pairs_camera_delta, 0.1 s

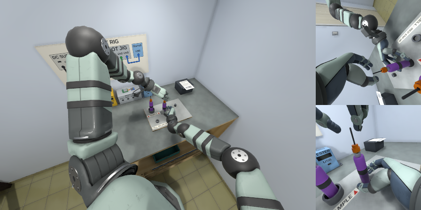R 46 34 738, -59 -12 80, 72 -51 46, 40, tips 13 13 104, 20 65 105, 5 66 105, -8 34 55. L 38 -47 641, 42 19 89, -76 -47 46, 29, tips 13 -18 105, 20 -60 106, 5 -59 105, -9 -34 55. Base. Head 39 47. Camera 611, 0 -67 -74

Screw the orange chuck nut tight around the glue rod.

R: position x=+0 y=+0 z=+0 grip=+1 thumb thumb_x=+0 thumb_y=+0 thumb_z=+0 index index_x=+0 index_y=+0 index_z=+0 middle middle_x=+0 middle_y=+0 middle_z=+0 ring ring_x=+0 ring_y=+0 ring_z=+0 | L: position x=+2 y=-2 z=+0 rotation rx=-7.6 ry=-5.6 rz=+2.7 grip=-6 thumb thumb_x=+0 thumb_y=-3 thumb_z=+0 index index_x=+0 index_y=+2 index_z=+0 middle middle_x=+0 middle_y=+2 middle_z=+0 ring ring_x=+0 ring_y=+0 ring_z=+0 | base forward=+0 left=+0 turn_left=+0.0 | head pan=-0.1 tilt=+0.0
